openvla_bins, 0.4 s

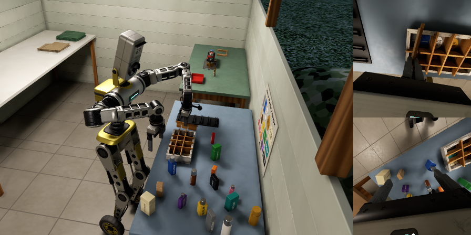R -107 129 1478, -5 84 54, 41 -48 78, 110. L 61 44 1910, -4 84 54, -29 51 -81, 4. Base. Camera 1189, 5 -84 -54

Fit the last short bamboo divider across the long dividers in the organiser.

128 128 128 128 128 128 255 118 136 119 129 111 118 0 128 128 128
